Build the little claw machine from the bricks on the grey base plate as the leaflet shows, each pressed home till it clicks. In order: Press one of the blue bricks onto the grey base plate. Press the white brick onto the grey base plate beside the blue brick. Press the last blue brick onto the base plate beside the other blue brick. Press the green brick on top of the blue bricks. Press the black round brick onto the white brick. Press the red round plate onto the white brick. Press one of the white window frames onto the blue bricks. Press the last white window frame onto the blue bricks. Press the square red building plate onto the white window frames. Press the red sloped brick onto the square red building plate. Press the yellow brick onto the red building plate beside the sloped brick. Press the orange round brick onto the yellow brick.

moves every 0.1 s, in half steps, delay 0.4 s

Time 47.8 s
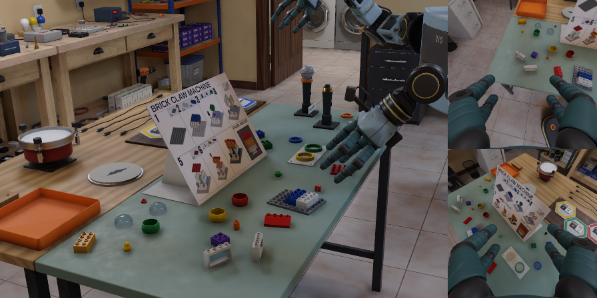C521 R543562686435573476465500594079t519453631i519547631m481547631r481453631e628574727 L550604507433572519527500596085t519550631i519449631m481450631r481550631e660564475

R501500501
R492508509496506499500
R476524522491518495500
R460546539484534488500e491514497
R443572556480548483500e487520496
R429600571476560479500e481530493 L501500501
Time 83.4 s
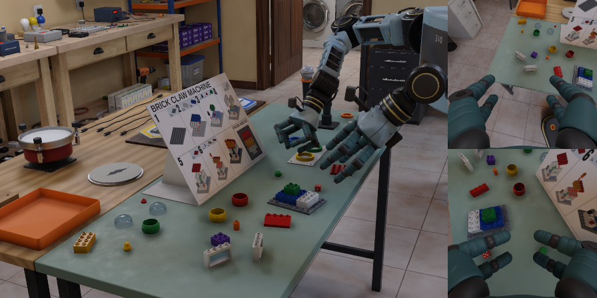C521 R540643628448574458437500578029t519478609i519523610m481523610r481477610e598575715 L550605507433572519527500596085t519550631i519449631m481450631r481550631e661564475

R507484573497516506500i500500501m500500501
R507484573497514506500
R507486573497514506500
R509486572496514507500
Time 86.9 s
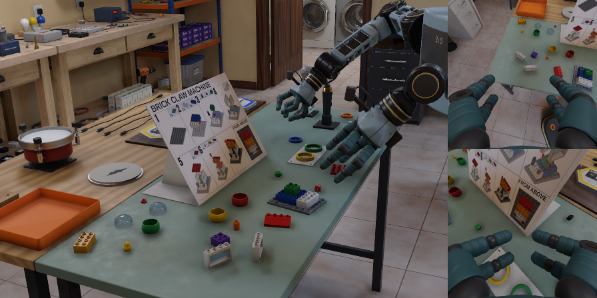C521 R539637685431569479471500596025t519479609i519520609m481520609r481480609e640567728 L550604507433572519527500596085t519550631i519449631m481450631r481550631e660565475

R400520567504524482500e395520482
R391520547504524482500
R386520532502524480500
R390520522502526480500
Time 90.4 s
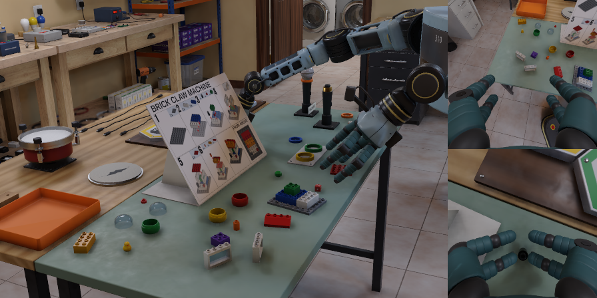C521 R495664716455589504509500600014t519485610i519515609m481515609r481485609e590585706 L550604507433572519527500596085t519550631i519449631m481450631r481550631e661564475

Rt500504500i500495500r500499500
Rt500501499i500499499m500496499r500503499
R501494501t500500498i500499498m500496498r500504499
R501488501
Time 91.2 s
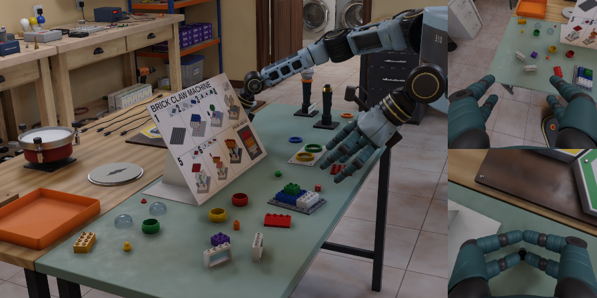C521 R495664716455589504509500600000t519494609i519507609m481511609r481489609e590584706 L550605507433572519527500596085t519550631i519449631m481450631r481550631e661564475

hold
hold
R503480500
R503458500
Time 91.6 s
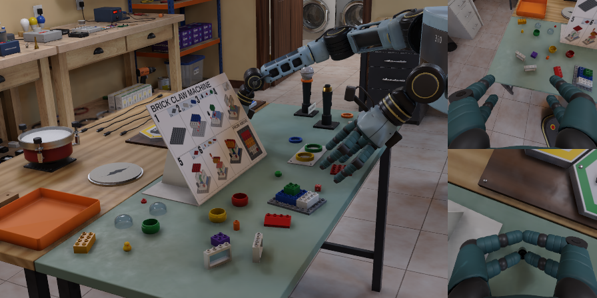C521 R495661716455589504509500600000t519494609i519507609m481511610r481489610e591583707 L550604507433572519527500596085t519550631i519449631m481450631r481550631e661564475

R503426500
R503400500
R503382500e517448525
R503374500
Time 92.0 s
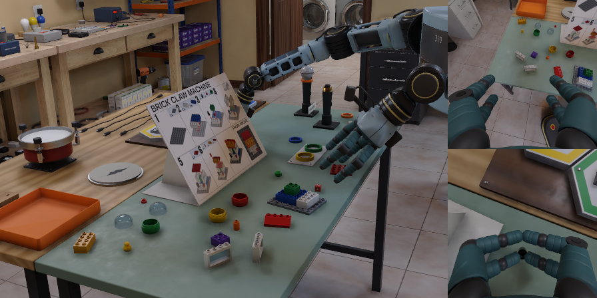C521 R495659716455589504509500600000t519494609i519507609m481511610r481489610e591582708 L550605507433572519527500596085t519550631i519449631m481450631r481550631e661564475

R501376501
R500384500
R501404499
R501426499
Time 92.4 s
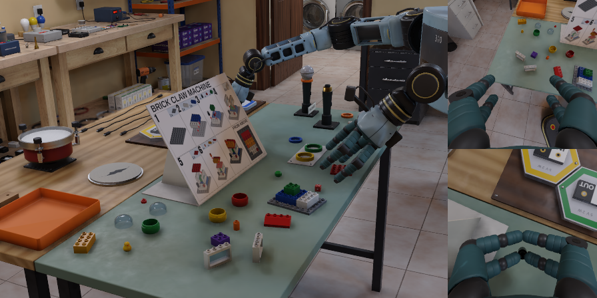C521 R495643716454589504509500600000t519494609i519507609m481511610r481489610e594576712 L550604507433572519527500596085t519550631i519449631m481450631r481550631e661564475

R503454500
R503478500501500499500
hold
hold
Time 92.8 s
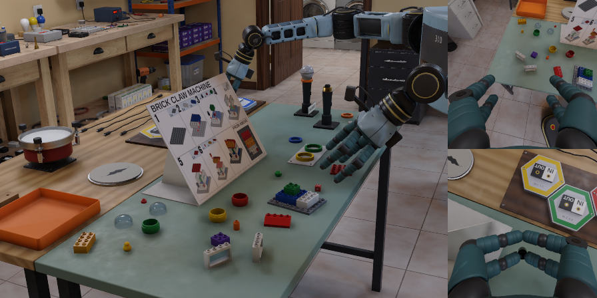C521 R495625716454589504509500600000t519494609i519507609m481511610r481489610e597569715 L550604507433572519527500596085t519550631i519449631m481450631r481550631e661564475

hold
B501502498
B502506490
R501498499 B505513479
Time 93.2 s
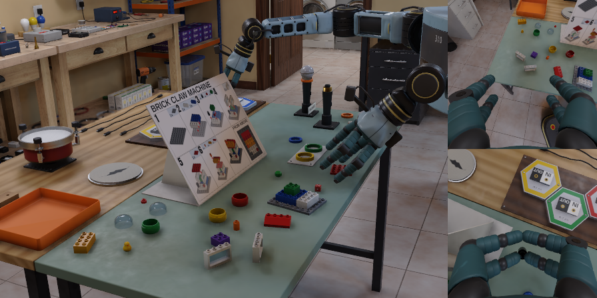C521 R495620716455589504509500600000t519494609i519507609m481511610r481489610e597567715 L550604507433572519527500596085t519550631i519449631m481450631r481550631e661564475

B507520468
B510527457
B513533448
B515538440
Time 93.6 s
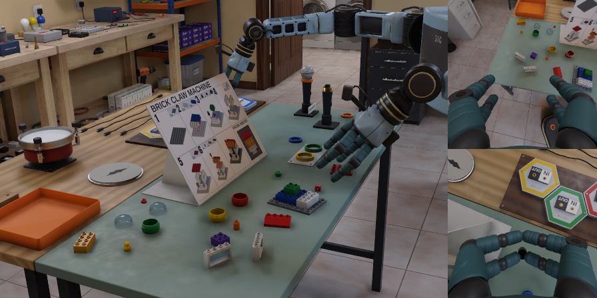C521 R497621718455589505511500599000t519494609i519507609m481511610r481489610e598567714 L548604508433572520528500596085t519550631i519449631m481450631r481550631e659564474

B517542433
B519546427
B520548423
B521549420
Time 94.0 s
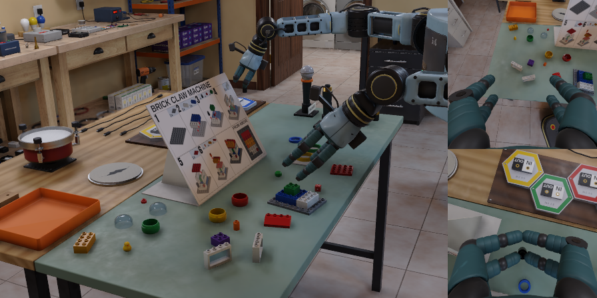C521 R510620726456589511524500597000t519494609i519507609m481511610r481489610e608567710 L532604511436572529541500591085t519550631i519449631m481450631r481550631e640564464

B521550420
B521550421
B520548423
B519545426
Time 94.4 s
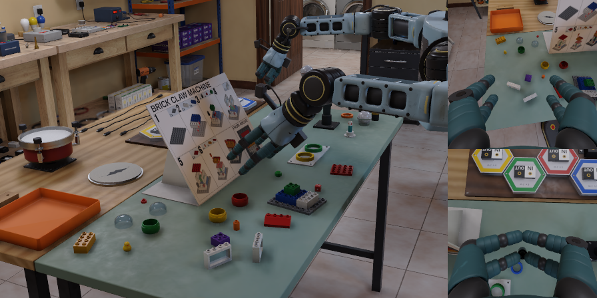C521 R532620735460589521544499590000t519494609i519507609m481511610r481489610e624567698 L507605520444572542560500580085t519550631i519449631m481450631r481550631e603564451

B517542432
B515538440
B513533448
Ri500499499 B511527457
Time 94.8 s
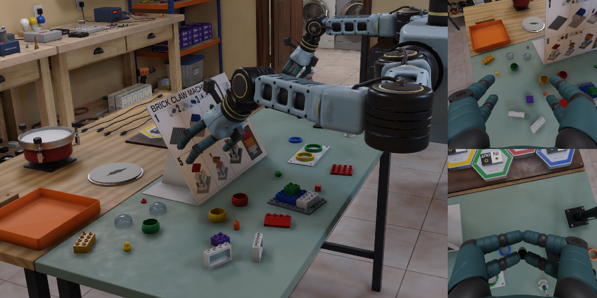C521 R558620739466589529564499577000t519494609i519507609m481511610r481489610e639567682 L483605536456572554577500564085t519550631i519449631m481450631r481550631e561564447

B508520467
B505513478
B502507489
Ri500498499
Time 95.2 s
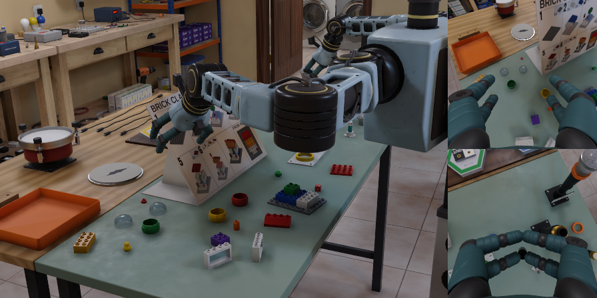C521 R577620739471589535576499565000t519494609i519507609m481511610r481489610e648567668 L468605551466572560587500550085t519550631i519449631m481450631r481550631e528564451

hold
hold
hold
hold
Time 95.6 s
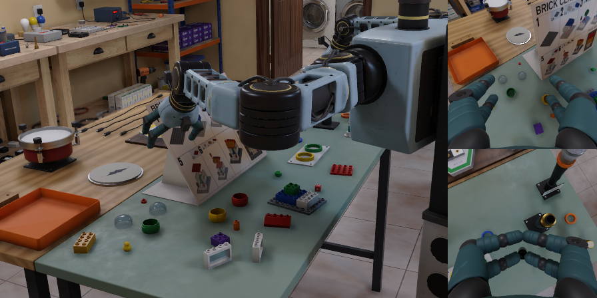C521 R583620738473589536580499560000t519494609i519507609m481511610r481489610e651567662 L464605557469572562589500545085t519550631i519449631m481450631r481550631e515564454

hold
hold
R497502477500496500500i500499499
R489506454500490500500
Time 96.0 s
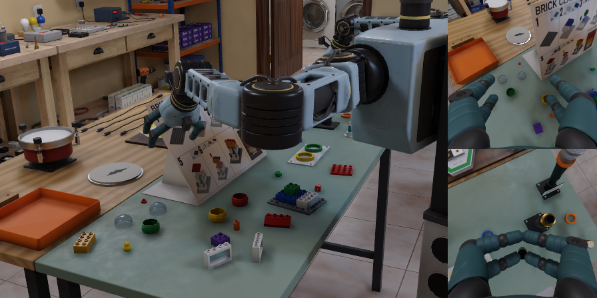C521 R583621738473589536580499560000t519494609i519507609m481511610r481489610e650567662 L465604557469572562589500545085t519550631i519449631m481450631r481550631e515564454

R483510423500482500500
R478512401500476500500
R474516383500472500500i500498499
R469518373499470501500
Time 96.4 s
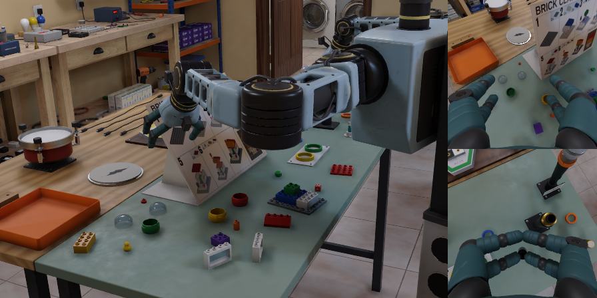C521 R583621736473589536579499561000t519494609i519507609m481511610r481489610e651567662 L465604557469572562589500545085t519550631i519449631m481450631r481550631e515564454

R468520366499470501500
R468520366497468500500
R466520365497468500500
R468518366497468500500
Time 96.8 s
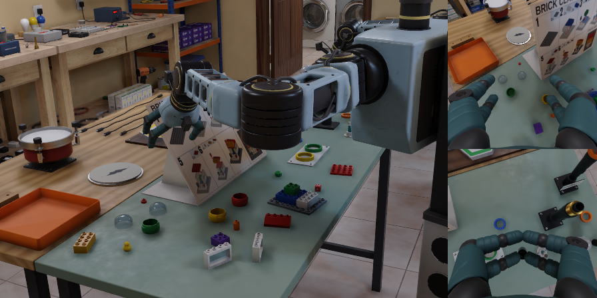C521 R579623720468589533570499571000t519494609i519507608m481511610r481489610e658568660 L465604557469572562589500545085t519550631i519449631m481450631r481550631e515564454

R469520365497468500500
R469520365497468500500
R466520365499468501500e493500504
R466520365499468501500
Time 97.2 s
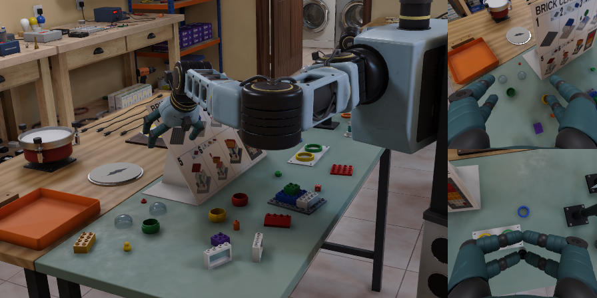C521 R573627698463589527557499582000t519494609i519507608m481511610r481489610e664569657 L465604557469572562589500545085t519550631i519449631m481450631r481550631e515564454

R466520365499468501500
R468520366497468500500
R468520366497468500500
R469518368499468499500
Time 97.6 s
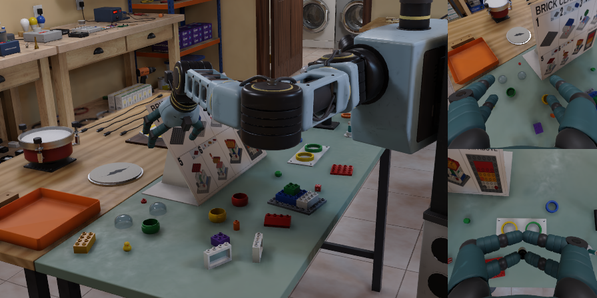C521 R567630676459589519541499591000t519494609i519507608m481511610r481489610e665569657 L465605557469572562589500545085t519550631i519449631m481450631r481550631e515564454

R469518368500468500500
R469518368499468501500i500499499
R468520366499468501500e421516516
R468520366499468501500
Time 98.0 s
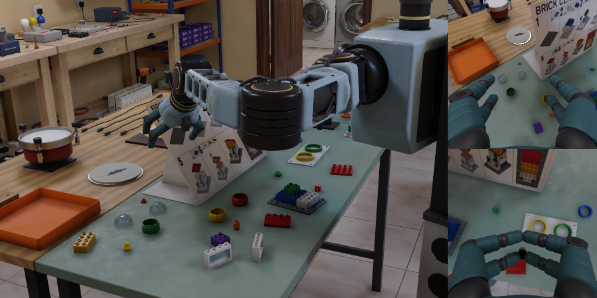C521 R561633653456589511523499597000t519494609i519507608m481511610r481489610e660571659 L465605557469572562589500545085t519550631i519449631m481450631r481550631e515564454

R468520369499468501500
R468518369499468501500
R471518375497464500500i500498499
R472518382499460499500
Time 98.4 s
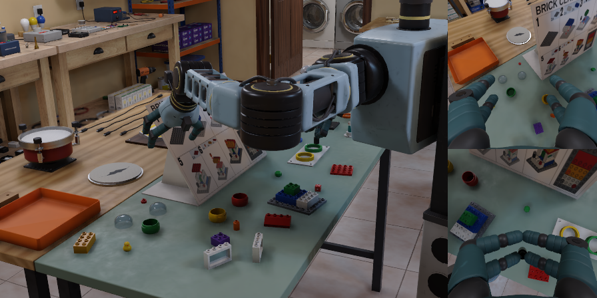C521 R555637631455589503505499600000t519494609i519507608m481511610r481489610e649574662 L465605557469572562589500545085t519550631i519449631m481450631r481550631e515564454

R477518394500458500500
R478516407499460501500
R481516418499472501500e432516479
R483516425499484501500e434518476
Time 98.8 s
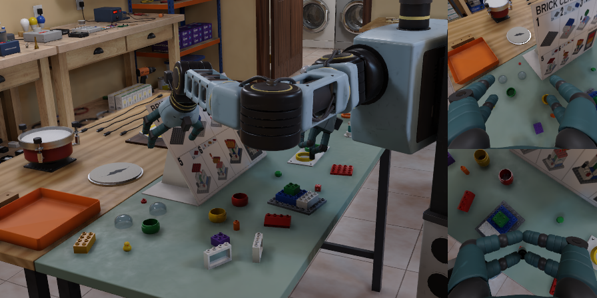C521 R549640609455589494486500599000t519494609i519507608m481511610r481489610e632578662 L465605557469572562589500545085t519550631i519449631m481450631r481550631e515564454

R486518431499492501500e437518473
R487522435e444524471
R490526446499496501500e456528471
R492528459500494500500
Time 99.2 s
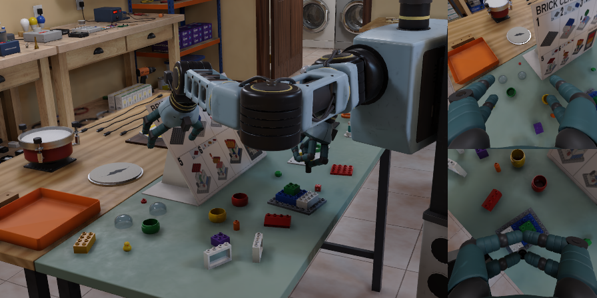C521 R545643593458589485466500594000t519494609i519507608m481511610r481489610e618581659 L464605557469572562589500545085t519550631i519449631m481450631r481550631e515564454

R497522475
R500514489
R501508496
R503504500
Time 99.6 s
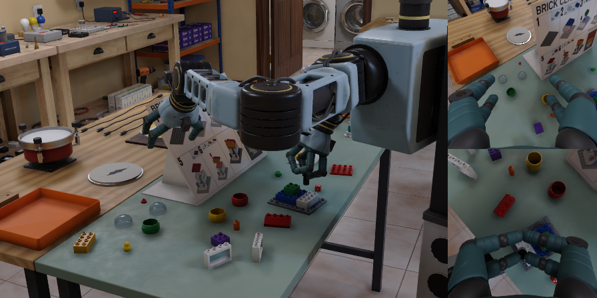C521 R542647582458589483463500593000t519494609i519507608m481511610r481489610e608585655 L464605557469572562589500545085t519550631i519449631m481450631r481550631e515564454

R503502500
hold
hold
hold
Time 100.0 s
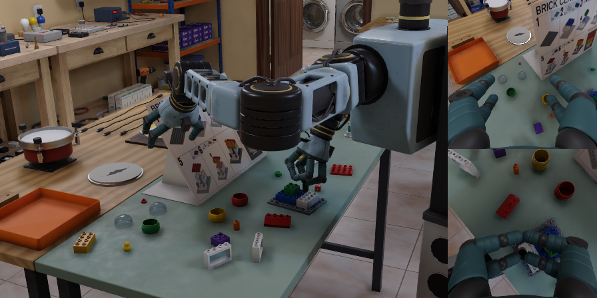C521 R541650580458589483461500592000t519494609i519507608m481511610r481489610e606588653 L465605557469572562589500545085t519550631i519449631m481450631r481550631e515564454

hold
hold
R503500500
hold
R504500501
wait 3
R503508500
R504518501
R504524501
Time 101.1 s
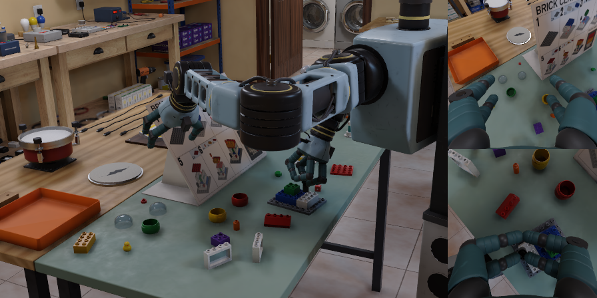C521 R542650580458589483461500592000t519494609i519507608m481511610r481489610e606588653 L464605557469572562589500545085t519550631i519449631m481450631r481550631e515564454

R503524503
R504520501
hold
R503506500
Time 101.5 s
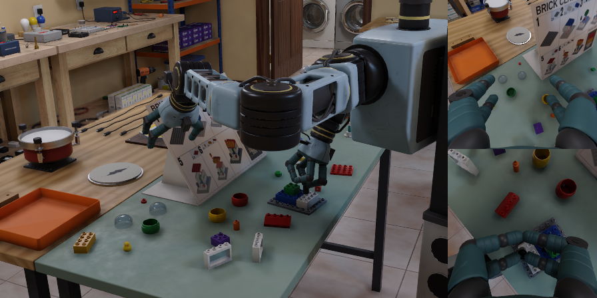C521 R542652580458589483461500592000t519494609i519507608m481511610r481489610e606588653 L464605557469572562589500545085t519550631i519449631m481450631r481550631e515564454

hold
hold
hold
R503500500
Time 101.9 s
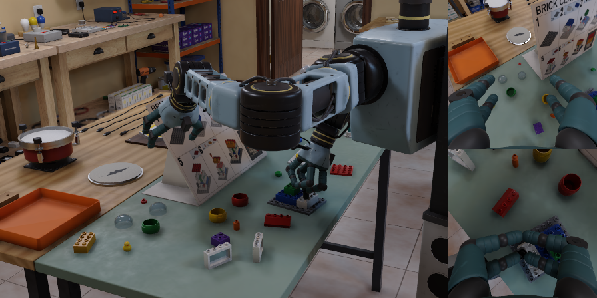C521 R542655581458589482461500592000t519494609i519507608m481511610r481489610e607590652 L464605557469572562589500545085t519550631i519449631m481450631r481550631e515564454

hold
hold
hold
R501500499
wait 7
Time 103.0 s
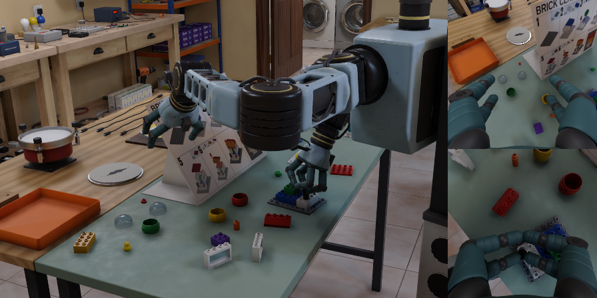C521 R542656580458589483461500592000t519494609i519507608m481511610r481489610e606591652 L464605557469572562589500545085t519550631i519449631m481450631r481550631e515564454

R501502501i500499499
R501508501
R503514500
R503516500
R503518500
R503516500i500498499
hold
Rm500496499
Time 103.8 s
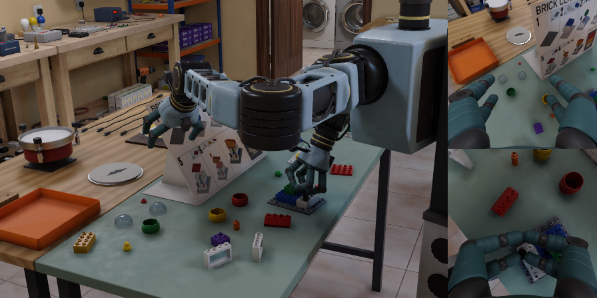C521 R542657581458589483461500592000t519494609i519507608m481511610r481489610e607591652 L465605557469572562589500545085t519550631i519449631m481450631r481550631e515564454

hold
R504514501
hold
hold
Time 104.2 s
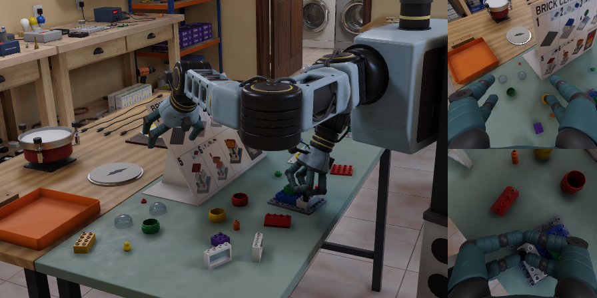C521 R541658580458589483461500592000t519494609i519507608m481511608r481489608e606592652 L465605557469572562589500545085t519550631i519449631m481450631r481550631e515564454

hold
R504514501
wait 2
R504498501
Rr500504500
Rt500498500i500501500m500499500r500501500
Rt500492500i500507500m500504500r500496500
Rt500489500i500510501m500507500r500493500
Ri500509501
Rt500495500
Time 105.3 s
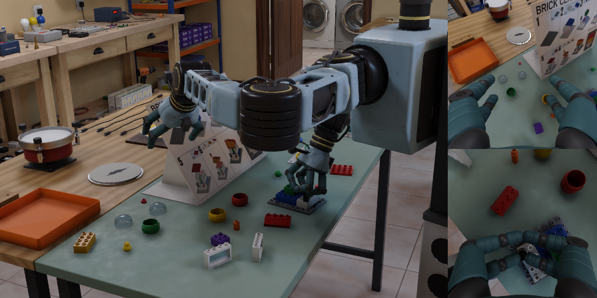C521 R542658580459590483461500592000t519494609i519507608m481511609r481489609e606591652 L464605557469572562589500545085t519550631i519449631m481450631r481550631e515564454

Ri500503500
hold
hold
hold
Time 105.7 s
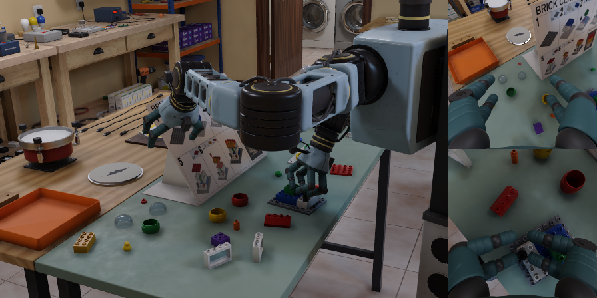C521 R542658581458589483461500592015t519484609i519515609m481516609r481484609e607592652 L465605557469572562589500545085t519550631i519449631m481450631r481550631e515564454

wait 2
Lt500501500i500499500m500499500r500501500
Lt500505501i500496501m500495501r500505501
Lt500510501i500490501m500489501r500511501
Lt500513500i500487500m500487500r500514500
Lt500510499i500489499m500489499r500511499
Lt500506499
hold
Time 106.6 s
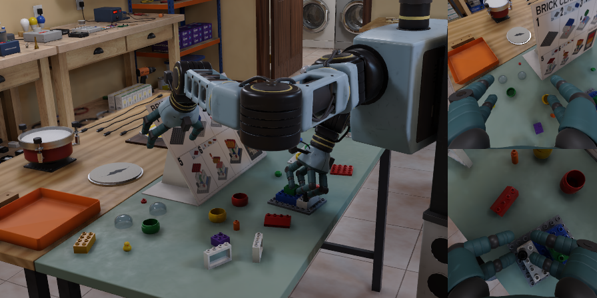C521 R542658581458589483461500592020t519482609i519518609m481518609r481482609e607592652 L464605557469572562589500545091t519554632i519447632m481447632r481553631e515564454

hold
hold
R504482504499502501500 L503482500t500487500i500512500m500512500r500488500
R503462514 L503462500499502499500
R507444542499504501500 L501436501496502499500t500489500i500511500m500511500r500488500
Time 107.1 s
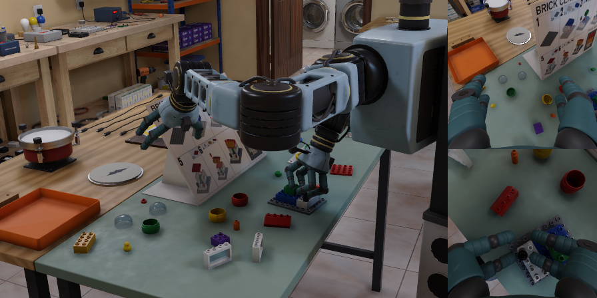C521 R542658581458589483461500592020t519482609i519518609m481518609r481482609e607592652 L464605557469572562589500545112t519566631i519434631m481434631r481565631e515564454

R509438575500508503500 L497418503496502499500t500489500i500510500m500510500r500489500
R512440597497518506500 L490402507494504497500t500488496i500511499m500511499r500489498
R512444609497528509500 L479398510493504496500t500489492i500511495m500511495r500489493
R514448616497534511500 L455422521489506495500t500484484i500511489m500511489r500487487
R512450620497534511500 L433458530487508496500t500485484i500517482m500517482r500484483
